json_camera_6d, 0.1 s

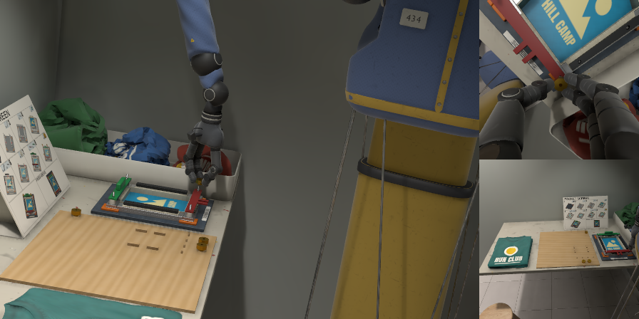R -115 54 2287, -17 94 31, -70 -33 63, 15, tips 0 -20 176, 15 18 178, -15 16 178. Camera 803, 15 -95 -28
{"arm": {"position": [-0.115, 0.054, 2.287], "rotation": [-0.695, 0.107, -0.711, -0.699, -0.333, 0.633], "gripper": 0.015, "thumb": [0.000, -0.020, 0.176], "index": [0.015, 0.018, 0.178], "middle": [-0.015, 0.016, 0.178]}}

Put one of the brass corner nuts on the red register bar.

{"arm": {"position": [-0.116, 0.059, 2.286], "rotation": [-0.695, 0.107, -0.711, -0.699, -0.333, 0.633], "gripper": 0.000, "thumb": [0.000, -0.013, 0.174], "index": [0.015, 0.011, 0.176], "middle": [-0.015, 0.012, 0.177]}}
